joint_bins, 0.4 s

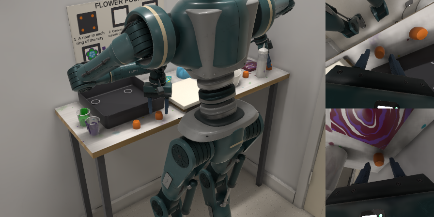R joints 77 73 -120 57 90 -65 -53, 302 -691 36, -31 -27 -91, 66 -75 0, 54. L joints 53 27 -96 122 -129 90 -123, 251 57 38, -2 2 -100, 64 76 0, 54. Torso joints 461. Base. Camera -763 720 758, 71 -48 -51, -57 -82 -3

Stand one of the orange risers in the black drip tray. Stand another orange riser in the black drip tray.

118 121 128 118 135 135 125 126 125 128 124 121 123 122 126 126 128 128 128 128
